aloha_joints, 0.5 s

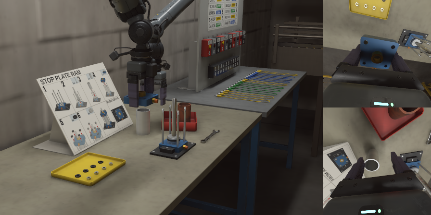R joints 69 19 -118 70 -51 -8 54, 466 -151 134, -1 0 -100, -100 0 1, 77. L joints 81 48 -125 121 -56 -25 -23, 303 238 245, 0 0 -100, -1 -100 0, 82. Torso joints 713. Base. Camera -311 1336 564, 43 -86 -26, -89 -45 1
[1.420, 0.842, -2.178, 2.119, -0.975, -0.443, -0.404, 0.87, 1.199, 0.331, -2.060, 1.228, -0.889, -0.138, 0.941, 0.81, 0.713, 0.000, 0.000, 0.000]

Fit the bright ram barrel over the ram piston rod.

[1.423, 0.845, -2.178, 2.122, -0.977, -0.442, -0.404, 0.74, 1.183, 0.192, -2.044, 1.043, -0.920, -0.075, 0.923, 0.81, 0.713, 0.000, 0.000, 0.000]
